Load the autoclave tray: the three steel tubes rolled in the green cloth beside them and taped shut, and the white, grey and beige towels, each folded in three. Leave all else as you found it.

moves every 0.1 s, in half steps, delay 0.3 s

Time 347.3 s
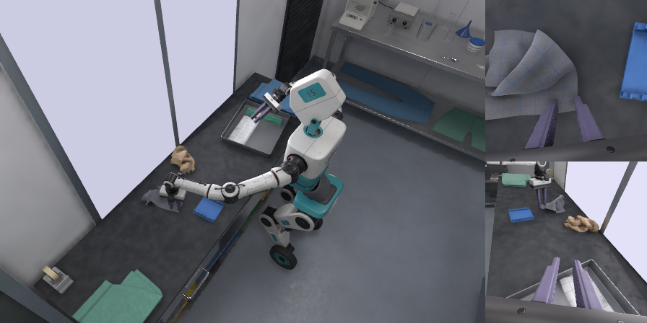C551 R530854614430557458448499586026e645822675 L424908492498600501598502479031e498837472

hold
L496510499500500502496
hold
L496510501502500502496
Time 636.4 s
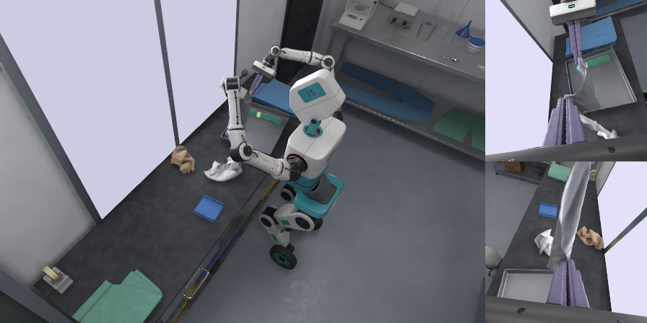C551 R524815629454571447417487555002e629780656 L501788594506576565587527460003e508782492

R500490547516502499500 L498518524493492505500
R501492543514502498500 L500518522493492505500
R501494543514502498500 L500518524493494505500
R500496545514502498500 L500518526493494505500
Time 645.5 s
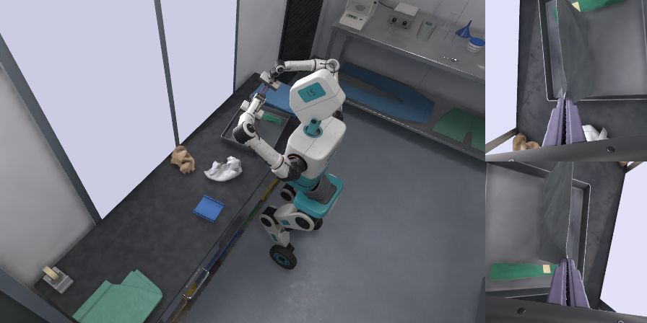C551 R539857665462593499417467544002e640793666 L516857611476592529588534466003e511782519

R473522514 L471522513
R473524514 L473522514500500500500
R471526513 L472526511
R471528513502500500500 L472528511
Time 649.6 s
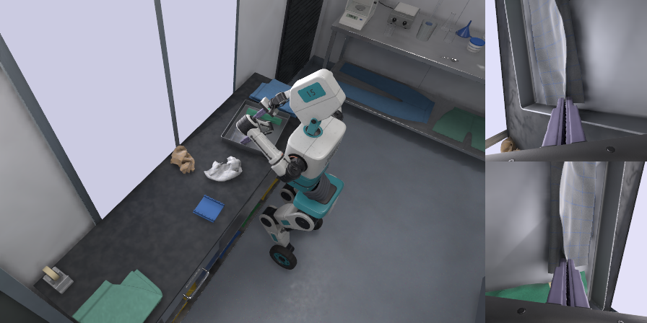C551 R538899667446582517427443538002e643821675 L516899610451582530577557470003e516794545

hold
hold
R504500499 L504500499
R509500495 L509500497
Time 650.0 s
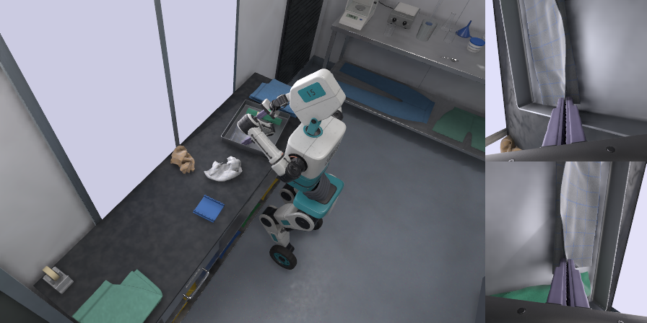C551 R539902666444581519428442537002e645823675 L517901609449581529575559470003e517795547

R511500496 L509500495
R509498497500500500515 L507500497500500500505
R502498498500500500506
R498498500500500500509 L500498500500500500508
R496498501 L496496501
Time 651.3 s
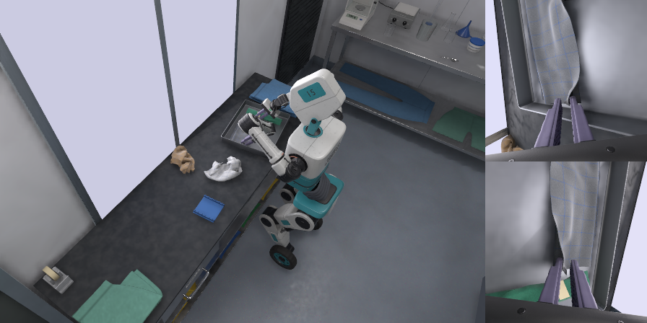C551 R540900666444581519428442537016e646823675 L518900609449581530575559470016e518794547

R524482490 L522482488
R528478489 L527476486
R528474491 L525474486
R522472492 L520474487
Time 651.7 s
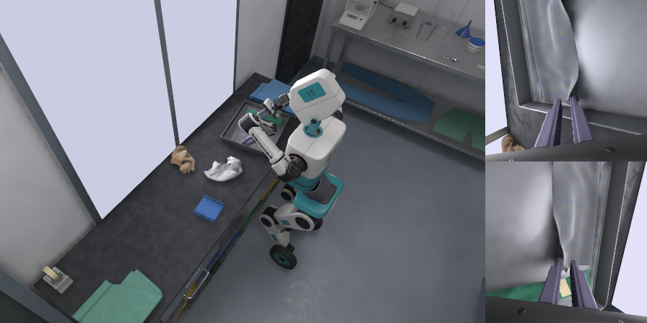C551 R542899665444581519428442537016e648823675 L520898608449581530575559470016e519793546

R513472494500500500505 L514472492500500500505
R507468497 L507468497
R502462498500500500510 L502462500500500500509
R500458500e503480496 L500458500e506472477
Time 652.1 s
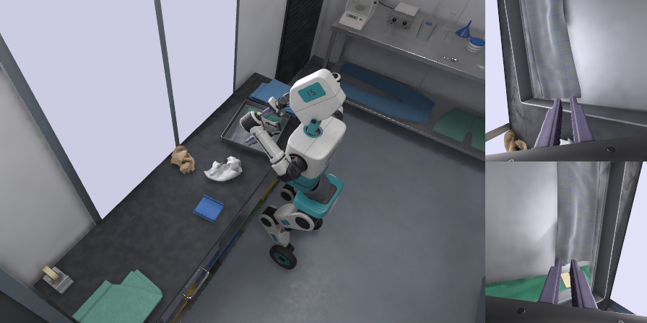C551 R548893663444581519428441537016e655822674 L526893605449581530575559470016e520789545

R498456500500500500514 L500456500500500500513
R500462500 L500462500
R500472500 L500472500
R500484500 L500484500
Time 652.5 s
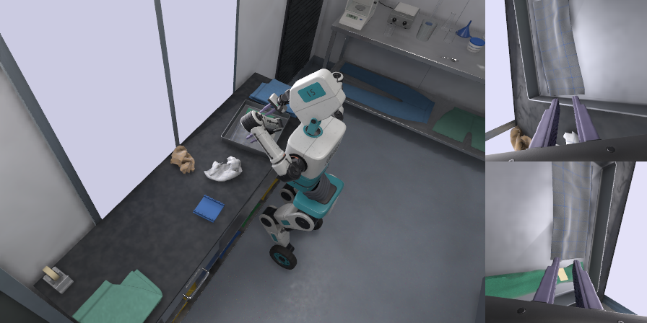C551 R549885662444581519428441537025e657820673 L526885604449581530575559470025e521784541

hold
hold
hold
L500498498501494496500
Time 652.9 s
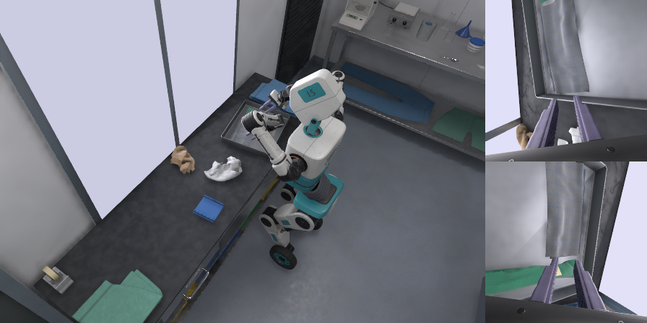C551 R549879662444581519428441537030e658818673 L527878604449581530575559470030e522781537

L501496494503486492500
L501494492506482491500
L502494490506480489500
L502494490506478487500
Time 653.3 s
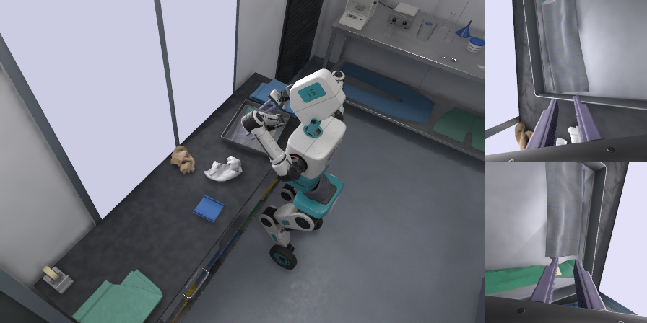C551 R549879662444581519428441537030e658818673 L527878604450581529577557473030e521781537

L502494490507476485500
L504492489507474483500
L504492489507474483500e493496483
L502492488507472485500
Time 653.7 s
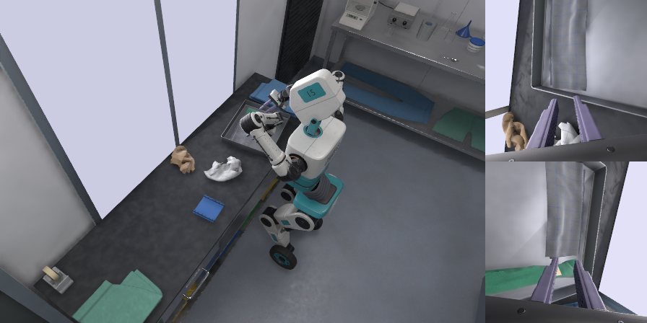C551 R549879662444581519428441537030e658818673 L527877602453584525585551489030e520781535

L502492488509472485500
L502492488509472485500
L502494488507470485500
L502494488507470485500
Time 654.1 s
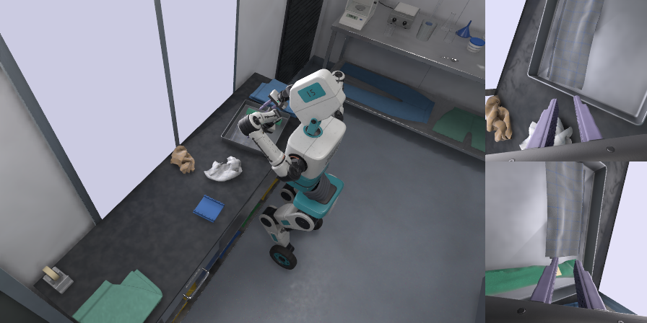C551 R549879662444581519428441537030e658818673 L528875599458589521591540510030e518780531

L502496488508470487500
L500498488508472489500
L498498489506472491500
L495500491505472493500
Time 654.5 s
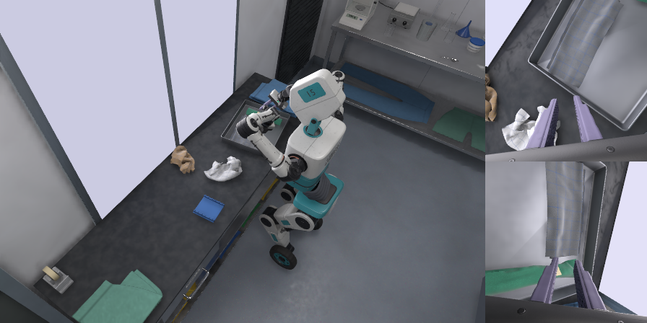C551 R549879662444581519428441537030e658818673 L528873597464592518590529533030e515781527

L495502491505472493500e503494496
L496504489505470493500
L496504487505468493500
L494506487503468492500
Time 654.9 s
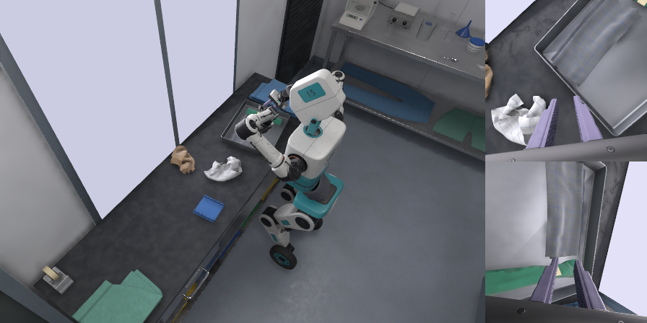C551 R549879662444581519428441537030e658818673 L528873594467593515582521553030e514781525

L494508487503466492500
L494508487505466493500
L494510487505466493500
L494512485503464492500
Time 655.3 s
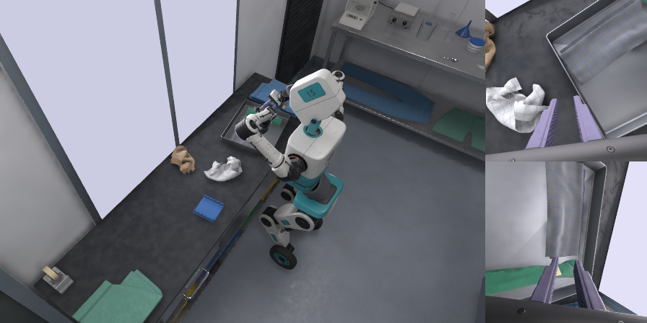C551 R549879662444581519428441537030e658818673 L527875592469594511568515572030e514781525

L494512485503462492500e501498496
L492512485505464493500
L494512487505464493500
L494512485503464492500
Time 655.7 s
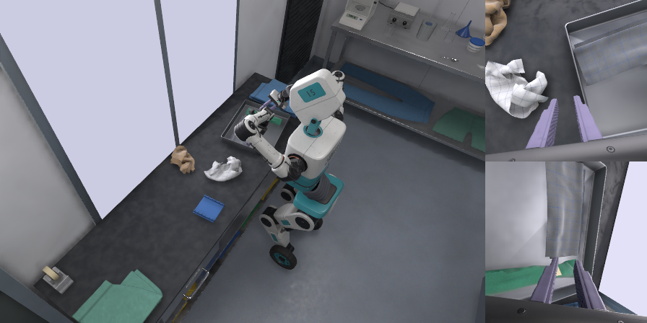C551 R549879662444581519428441537030e658818673 L526877588472596506547509588030e513782524

L494512487503466492503
L494514487503466492500
L494514487503466492500
L494512487505468493500
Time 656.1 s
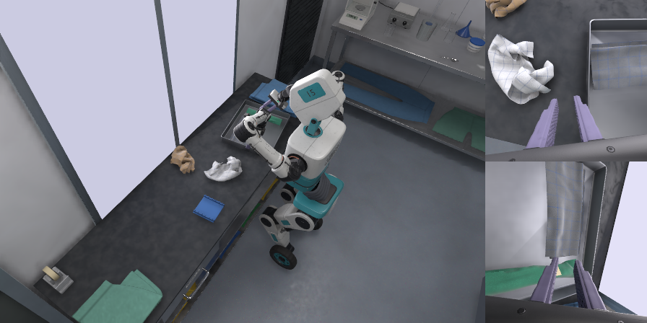C551 R549879662444581519428441537030e658818673 L524879585476597502521503598030e512782522

L494512489505470493500e496500487
L496512489503472492500
L496512489503474494500
L496512489503476494500
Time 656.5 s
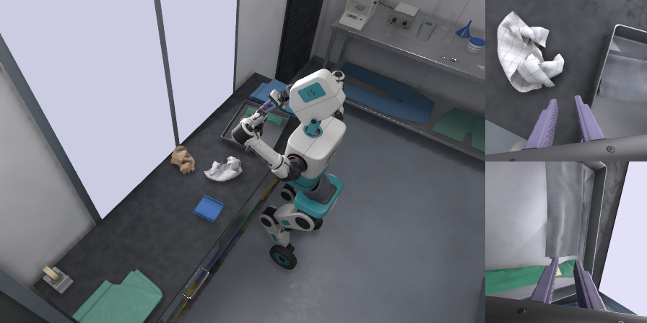C551 R549879662444581519428441537030e658818673 L523882582481598500496499600033e510783520

L495510491503478494500
L497508493503480496500
L497508493503482496500
L499506494501486496500
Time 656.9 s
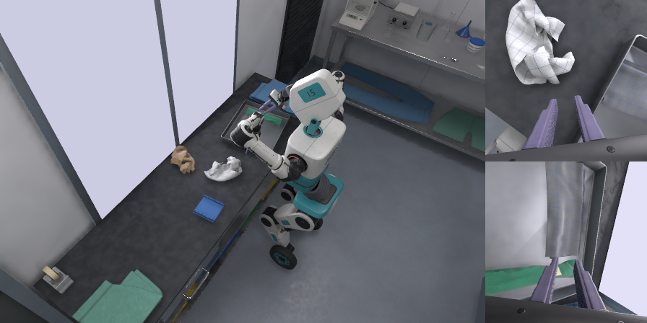C551 R549879662444581519428441537030e658818673 L522885580485599499479498598033e509784518

L499504496501488496500
L498504498500492498500
L498502498500496500500
L498500500500498500500
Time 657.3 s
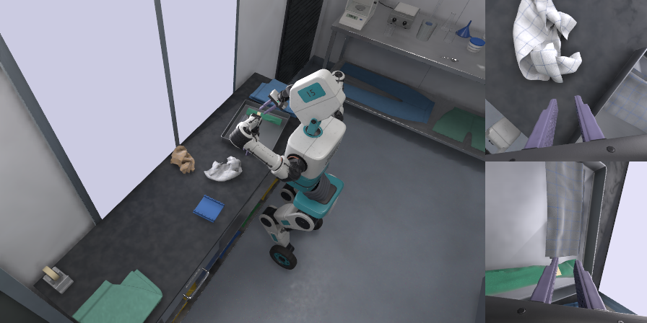C551 R549879662444581519428441537030e658818673 L522886579489599499465497594033e508785516

L500500500
hold
hold
hold
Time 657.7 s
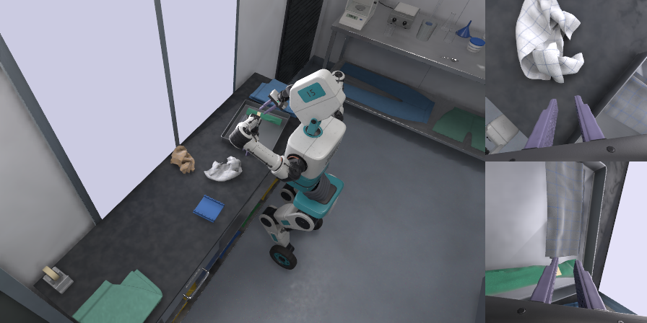C551 R549879662444581519428441537030e658818673 L521887579490599499461497592033e508785516

L497502504497496504500
L495504505495490507500
L495506507494486509500
L494508509492484509500
L494508509492482511500
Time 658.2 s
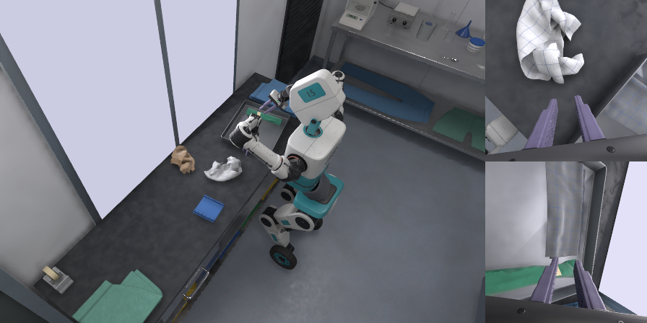C551 R549879662444581519428441537030e658818673 L521887579488599497460498591033e508785517

L494508509490480512497
L494508509490478512497
L492508509490478512500e528500551
L492508511490478512500e530502552
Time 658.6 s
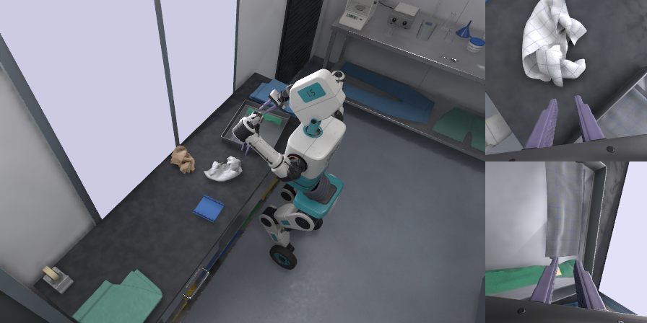C551 R549879662444581519428441537030e658818673 L520889581482598489448500586033e511785525

L494510509489478514500
L494510509489478514500
L495510507490478512500
L495510505488478512500
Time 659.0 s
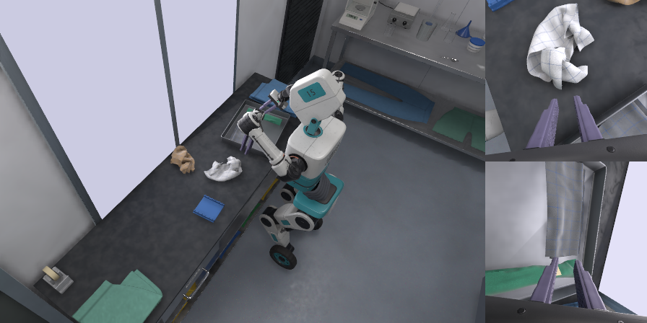C551 R549879662444581519428441537030e658818673 L518891583476594477434501575030e517785537

L495510503488480512497
L495510503488482512497
L496510501488482510497
L496510499488482508497e507536528
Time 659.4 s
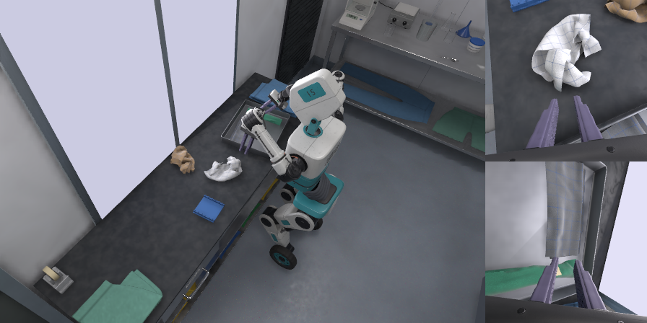C551 R549879662444581519428441537030e658818673 L517893584472589464422501563030e522789547

L499512496488480508500e496546524
L499516494486480508500e492554523
L497518493485480508500e494556521
L497518493485480508500e504554525
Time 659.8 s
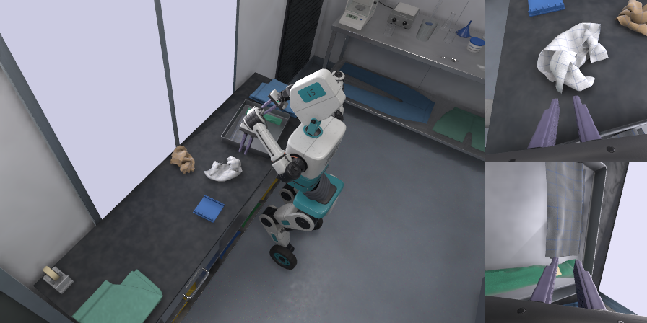C551 R549879662444581519428441537030e658818673 L516895584472583452414500551027e525796555

L497518493485480508500e510550524
L499516494485482506500e507552519
L497516493487484506500e501556516
L497516495489486506500e504546511
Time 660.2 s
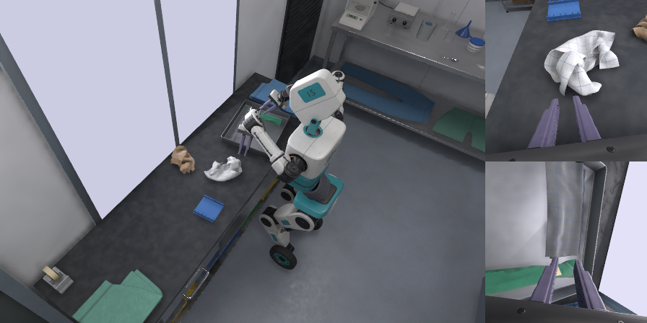C551 R549879662444581519428441537030e658818673 L516899583476575439407501537027e524808560

L499512496491488505500
L501508496493490503500
L500506498496494501500
hold
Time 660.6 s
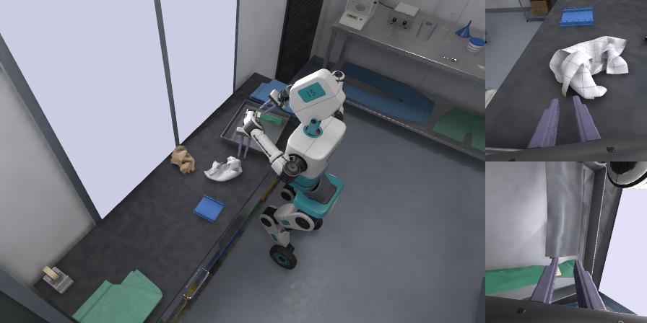C551 R549879662444581519428441537030e658818673 L515902582482568429403500525027e525819563

hold
hold
L499502496
L495504491500502500500
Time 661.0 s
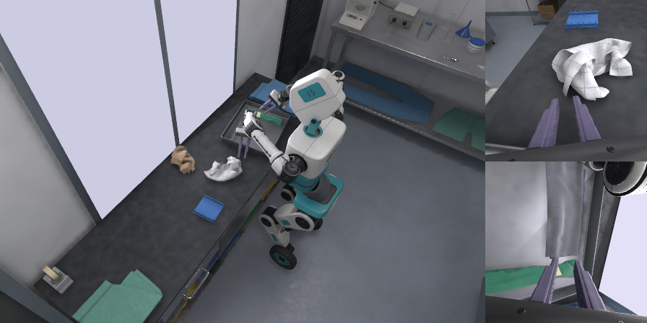C551 R549879662444581519428441537030e658818673 L516903581484566426402500521027e527823565

L494504487500504500500
L496502485500504500500
L496502487500504500500e497484495
L494502485e498484498
L494504485e500484498
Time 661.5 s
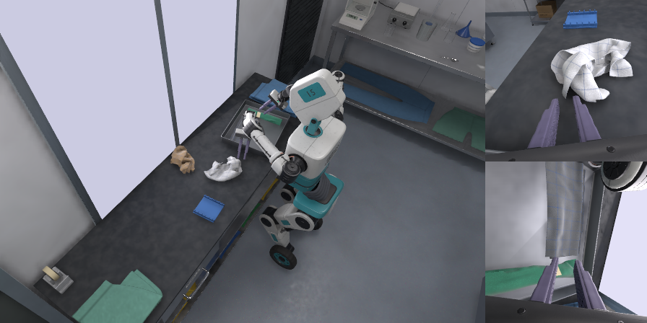C551 R549879662444581519428441537030e658818673 L515904579483566427403500523027e525822564

L495502483e499482496
L497502483e501480496
L495502481e499482496
L496500485e498488498
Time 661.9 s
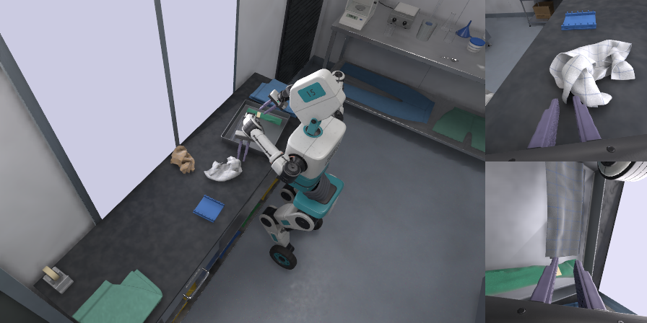C551 R549879662444581519428441537030e658818673 L514904576481566427403500525027e525819563

L498500489e500490498
hold
hold
hold
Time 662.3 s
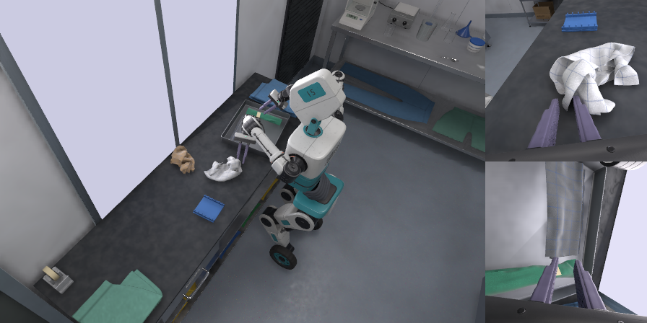C551 R549879662444581519428441537030e658818673 L513905573481566427403500525027e524815562

L500500500500500500494
hold
hold
hold
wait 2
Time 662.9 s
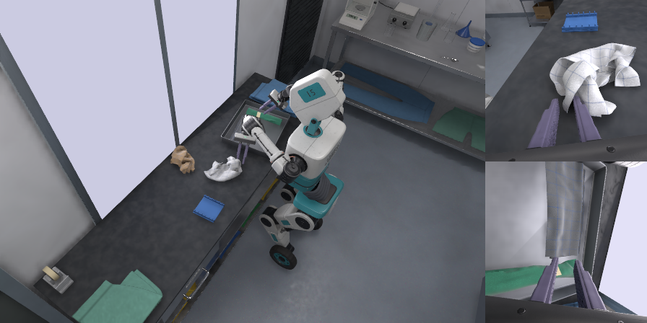C551 R549879662444581519428441537030e658818673 L513905572482566427403500525027e525814562

L500500500500500500493
L502500498
hold
hold
hold
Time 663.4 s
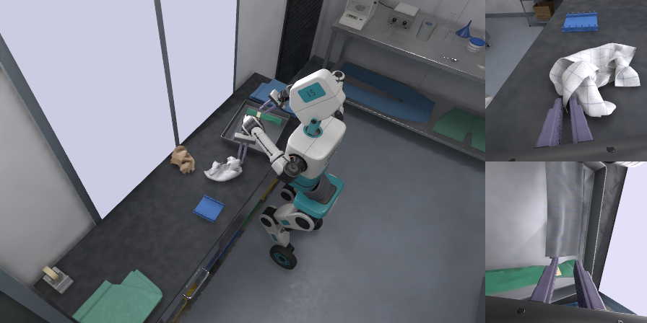C551 R549879662444581519428441537030e658818673 L513905572482566427403500525014e525814562

L500500500500500500495
hold
L500500500500500500497
hold
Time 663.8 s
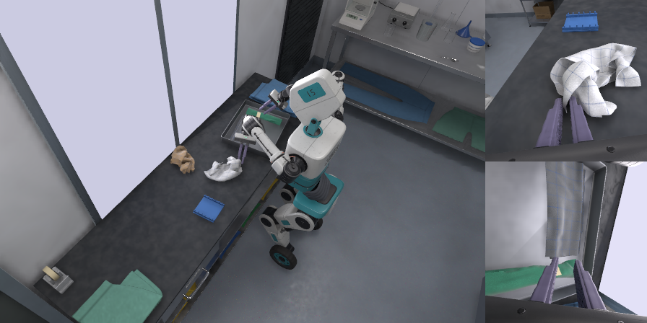C551 R549879662444581519428441537030e658818673 L513905572482566427403500525008e524814562

hold
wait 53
L500490500502504500500
L498480500504506499500
L498470498507508497500
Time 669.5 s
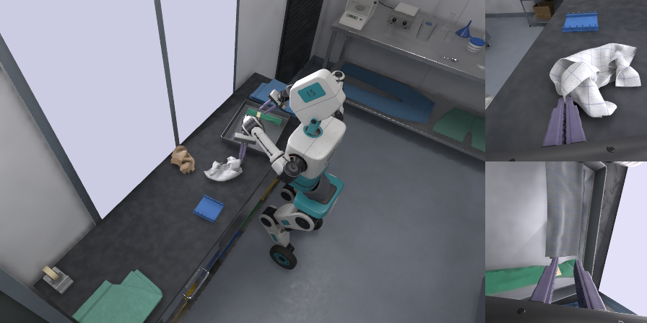C551 R549879662444581519428441537030e658818673 L513905572482566427403500525002e524814562

L498466498507508497500
L496462497509510497500
L496460497509510497500e500448476
L497460495507512497500
